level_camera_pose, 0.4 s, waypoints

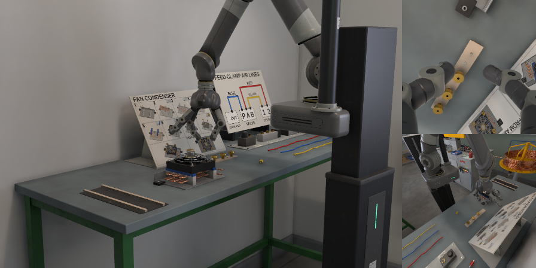R 17 342 1808, 0 100 0, -97 0 25, 34, tips 0 -30 176, 30 124 157, 0 28 178, -30 125 157. Base. Camera 466, 0 18 98, 100 0 0
R504585702500600500403500525034t500500500i500500500m500500500r500500500 B500500500

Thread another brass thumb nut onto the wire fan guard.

R508589708500600500411500454035m500501500
